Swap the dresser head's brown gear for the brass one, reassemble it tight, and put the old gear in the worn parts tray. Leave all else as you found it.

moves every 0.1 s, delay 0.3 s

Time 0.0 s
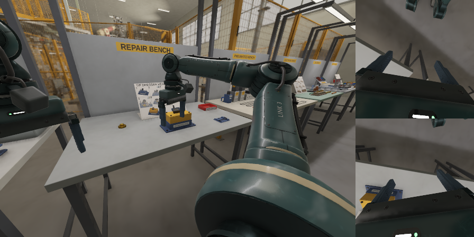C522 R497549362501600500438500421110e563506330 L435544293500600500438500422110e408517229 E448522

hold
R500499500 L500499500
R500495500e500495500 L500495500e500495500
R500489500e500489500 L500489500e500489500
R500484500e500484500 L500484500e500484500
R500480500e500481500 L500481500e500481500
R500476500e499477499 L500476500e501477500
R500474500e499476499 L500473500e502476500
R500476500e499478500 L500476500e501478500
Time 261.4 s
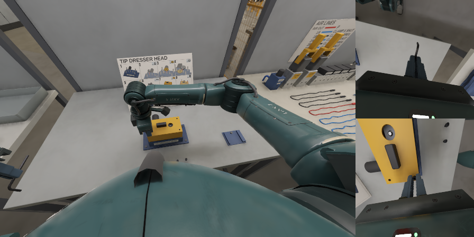C550 R470610319500600500526500403009e545555317 L387588271500600500401500483004e371535197 E490550

R500500501500492500500
R501500499500472500500
R501500499500451500500
R500500500500441500500
R500500500500439500500
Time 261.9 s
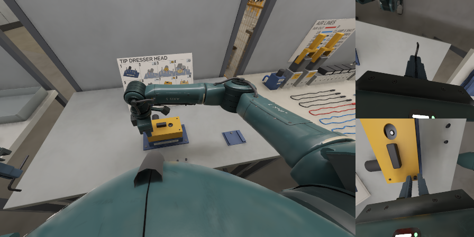C550 R470610319500600500530500405016e545555317 L387588271500600500401500483004e371535197 E490550

R500500499501439500500
R500500499501438500500
R500500500500438500500
R500500500500439500500
R500500500500439500500
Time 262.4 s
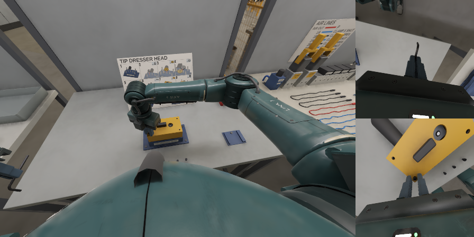C550 R470610319500600500597500474016e545551318 L387588271500600500401500483004e371535197 E490550

R500500500500439500500
R500499501501438500500
R500500500501438500500
R500500500500439500500
R500500500500439500500
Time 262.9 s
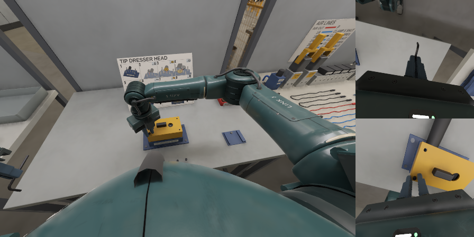C550 R470610319500600500566500575016e545548319 L387588271500600500401500483004e371535197 E490550

R500500501500439500500
R500500500500438500500
R500500500500438500500
R500500500500439500500
R500499500500439500500
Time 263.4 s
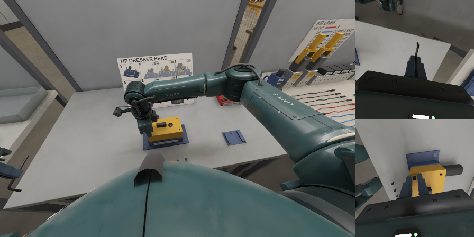C550 R470610319500600500461500592016e544545319 L387588271500600500401500483004e371535197 E490550

R499499500501438500500
R499500500501439500500
R500500500500438500500
R500500500500438500500
R500500500500439500500
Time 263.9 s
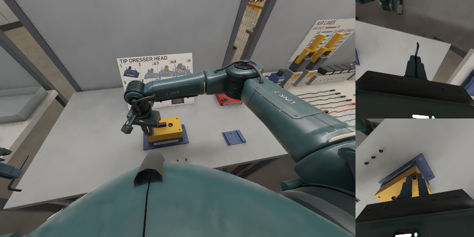C550 R470610319500600500401500516016e544543319 L387588271500600500401500483004e371535197 E490550

R500500500500439500500
R500500500501443500484
R500500500501463500500
hold
hold
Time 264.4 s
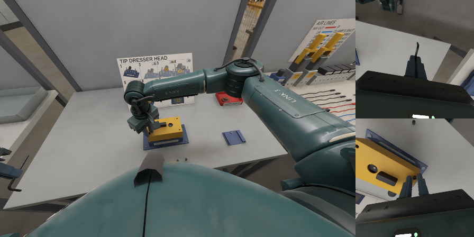C550 R470610319500600500451499413016e544542319 L387588271500600500401500483004e371535197 E490550

R500500500500504500500
R500500500500525500500
R500500500500548500500
R500500500499559500500
R500500500499561500500
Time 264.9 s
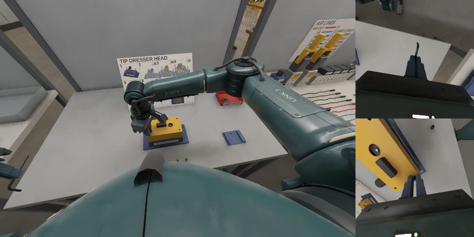C550 R470610319500600500480500402009e544541319 L387588271500600500401500483004e371535197 E490550

R500500500499562500500
R500500500499562500500
R500500500500562500500
R500500500500562500500
R500500500500562500500
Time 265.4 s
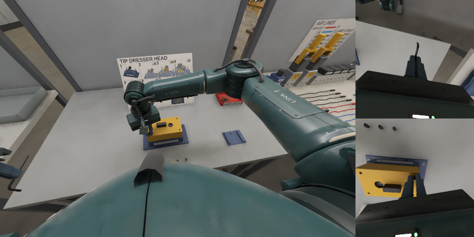C550 R470610319500600500407500463009e544543319 L386588271500600500401500483004e371535197 E490550

R500500500500562501500
R500500500500561501500
R500500500500562500500
R499500500500562500500
R499500500500562501500
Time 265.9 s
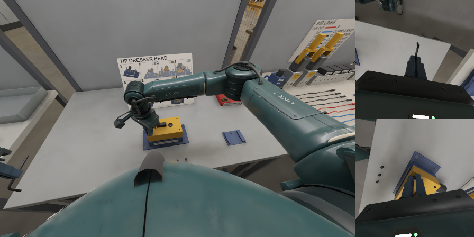C550 R470610319501600500420500560009e544544319 L386588271500600500401500483004e371535197 E490550

R499500500500561501500
R499500500500561500500
R499500501500562500500
R499500501500562501500
R499500501500562501500
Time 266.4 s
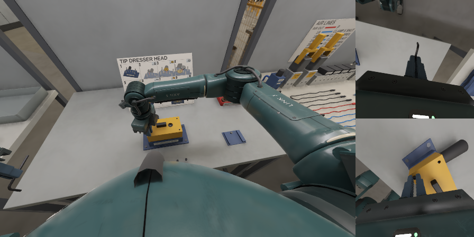C550 R470610319500600500530500596009e545547319 L386588271500600500401500483004e371535197 E490550

R499500501500562501500
R500500501500562500500
R500500501500562500500
R500500501500562500500
R500500501500562500500
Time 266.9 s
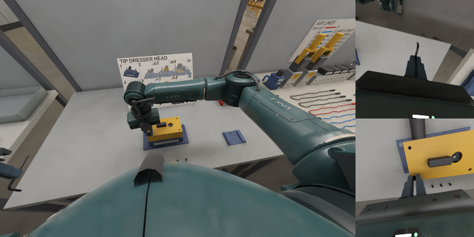C550 R470610319500600500599500515009e545550318 L386588271500600500401500483004e371535197 E490550

R500500501500562500500
R500500501500558500500
R500500501500537500500
hold
hold
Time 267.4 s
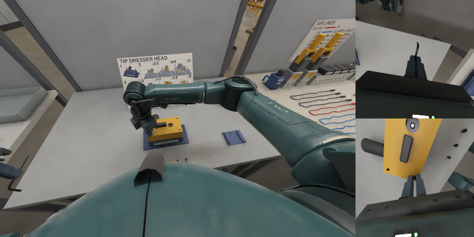C550 R470610319500600500565500424009e545554317 L387588271500600500401500483004e371535197 E490550

R501500501500500500500
hold
R501500501500499500510
R500500501500498500507
R500500500500492500500
R500500499500472500500
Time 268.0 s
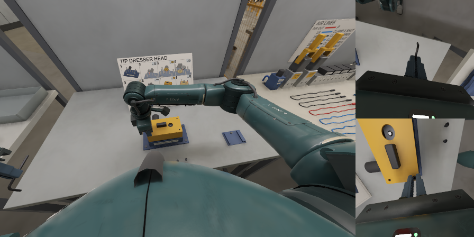C550 R470610319500600500526500403009e545556317 L387588271500600500401500483004e371535197 E490550

R500500499500451500500
R500500500500441500500
R500500500500439500500
R501500500500438500500
R500500500500438500500
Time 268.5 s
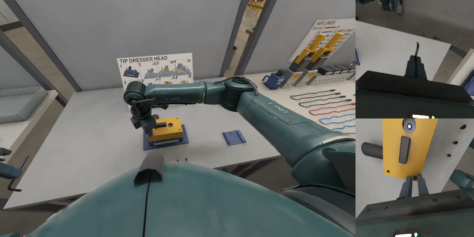C550 R470610319500600500560500420016e545554317 L387588271500600500401500483004e371535197 E490550

R500500500500439500500
R500500500501439500500
R500499500501439500500
R501500500500438500500
R500500500500438500500
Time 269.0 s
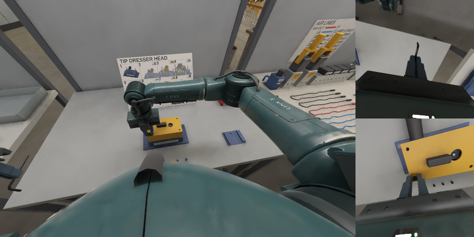C550 R470610319500600500596500529016e545550318 L387588271500600500401500483004e371535197 E490550

R500500500500439500500
R500500500500439500500
R500500500500438500500
R500499501500438500500
R500499500500439500500
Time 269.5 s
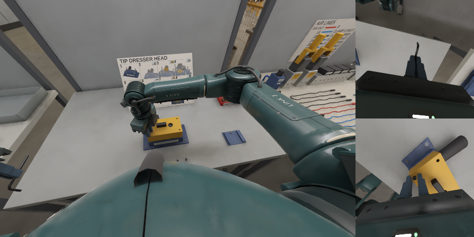C550 R470610319500600500516500599016e545547319 L387588271500600500401500483004e371535197 E490550

R500500500500439500500
R500500500500438500500
R499500500500438500500
R499500500500439500500
R500500500501439500500
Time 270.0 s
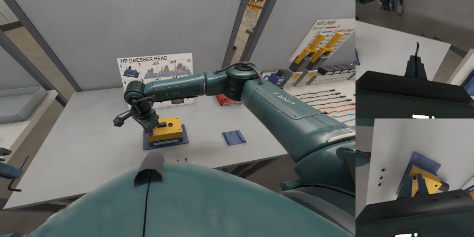C550 R470610319500600500425500566016e544544319 L387588271500600500401500483004e371535197 E490550

R500500500501438500500
R500500500500438500500
R500500500500439500500
R500500500500439500500
R500500500500442500485
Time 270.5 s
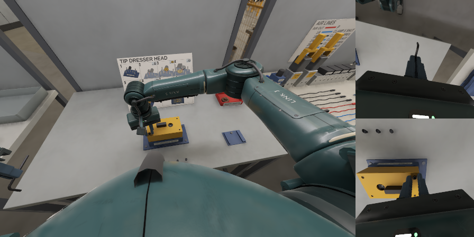C550 R470610319500600500408500461016e544542319 L387588271500600500401500483004e371535197 E490550

R500500500500463500500
R500500500500486500500
hold
R500500500501504500500
R500500500500525500500
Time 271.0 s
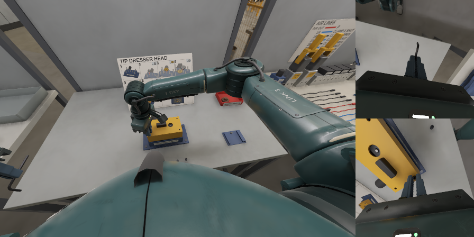C550 R470610319500600500480499402009e544541319 L387588271500600500401500483004e371535197 E490550

R500500500500548500500
R500500500500559500500
R500500500499561500500
R500500500499562500500
R500500500500562500500
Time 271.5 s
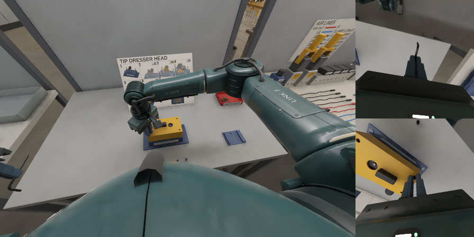C550 R470610319500600500450500414009e544542319 L387588271500600500401500483004e371535197 E490550

R500500500500562500500
R500500500500562500500
R500500500500562500500
R500500500500562501500
R500500500500562501500
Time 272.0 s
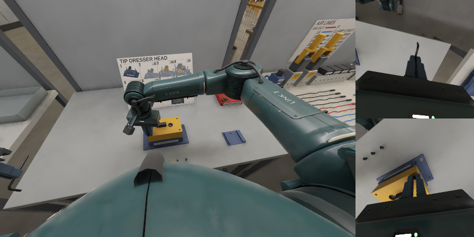C550 R470610319500600500402500519009e544543319 L386588271500600500401500483004e371535197 E490550

R500500500500562501500
R499500500500562500500
R499500500499562500500
R499500500500561501500
R499500500500562501500
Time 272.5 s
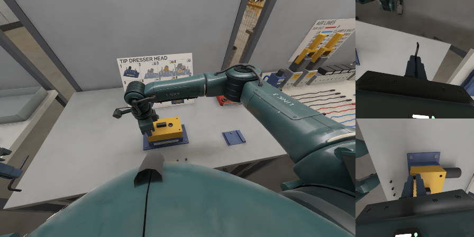C550 R470610319500600500474500597009e544546319 L387588271500600500401500483004e371535197 E490550

R499500501500562500500e500503499
R499500501500562500500
R499500501500562500500
R499500501500562500500
R500500501500562501500
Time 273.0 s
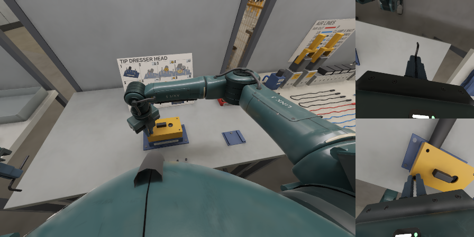C550 R470611319500600500576500565009e545549319 L386588271500600500401500483004e371535197 E490550

R500500501500562501500
R500500501500562500500
R500500501500562500500
R500500501500562500500
R500500501500558500500
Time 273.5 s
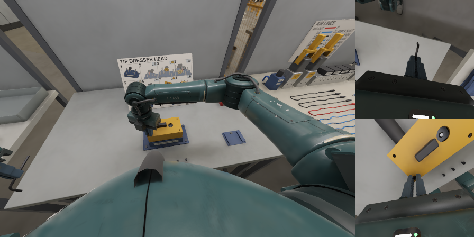C550 R470611319500600500592500460009e545552318 L387588271500600500401500483004e371535197 E490550

R500500501500538500500
hold
hold
hold
hold
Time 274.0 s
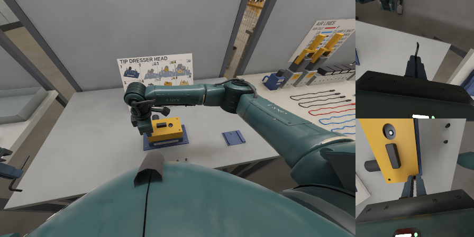C550 R470611319500600500526500403009e545556317 L387588271500600500401500483004e371535197 E490550

R500500501500500500511
hold
hold
hold
R500498499499495500500
R501489499500475500500
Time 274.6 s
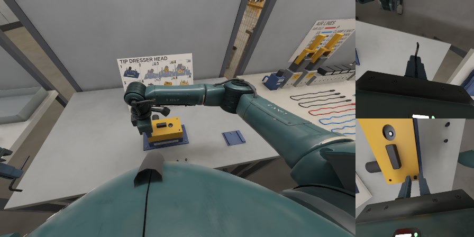C550 R470611319500600500525500403020e545556317 L387588271500600500401500483004e371535197 E490550

R502480499500454500500
R504483496500443500503
R507491492500440500500
R509497490501440500500
R510499489501440500500
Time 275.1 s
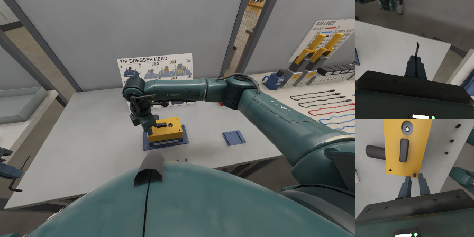C550 R470606319500600500565500424020e545552318 L387588271500600500401500483004e371535197 E490550

R510500488500441500500
R510501488500441499500
R510500489500440500500
R510500489500440500500
R511500489500441500500
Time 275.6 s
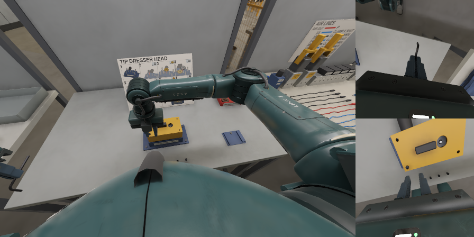C550 R474604314500600500599500511023e549548319 L387588271500600500401500483004e371535197 E490550

R510500489500441500500
R510500489500440500500
R511500489501440500500
R511500489501440500500
R510500489500441500500
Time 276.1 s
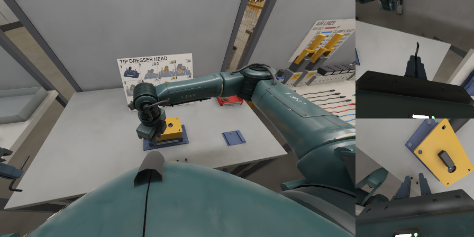C550 R480604308500600500537500593023e554545320 L387588271500600500401500483004e371535197 E490550

R510500489500441499500
R510500489500441499500
R510500489500441500500
R510501489500440500500
R509503490500440500500
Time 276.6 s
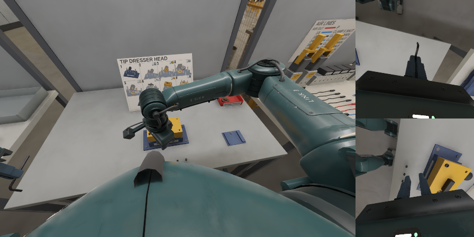C550 R485604302500600500435500576023e558543320 L387588271500600500401500483004e371535197 E490550

R507507492500440499500
R505518494500440499500e499501500
R503528496500440500500e498504500
R502535498500441500500
R500538500500441500500
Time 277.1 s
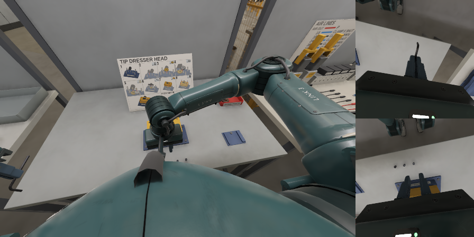C550 R490607296500600500406500467023e561541320 L386588271500600500401500483004e371535197 E490550

R500539500500441500500
R500536500500444500500
R500523500501464500500
R500508500501486500500
hold
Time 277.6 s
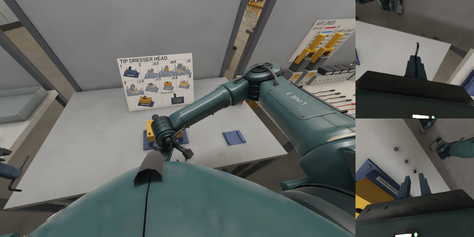C550 R491625295500600499484500401023e558545320 L387588271500600500401500483004e371535197 E490550

hold
R500503499500501500494
R500507499
R500510499
R500508500
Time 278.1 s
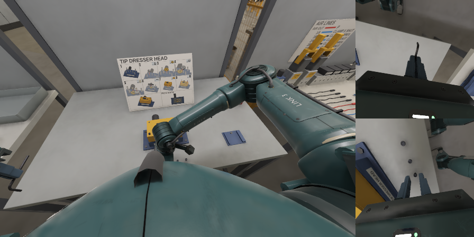C550 R491629296500600500506500400023e556546320 L387588271500600500401500483004e371535197 E490550

R500505499
hold
hold
hold
R500500500499500500483
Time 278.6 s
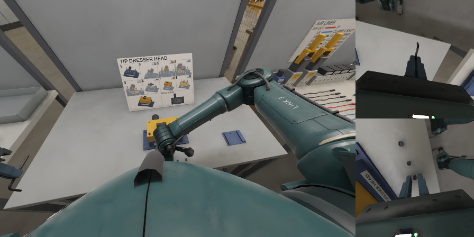C550 R491633295500600500506500400017e556549320 L387588271500600500401500483004e371535197 E490550

hold
hold
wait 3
R500490500
R500478500
R500462500500503500500
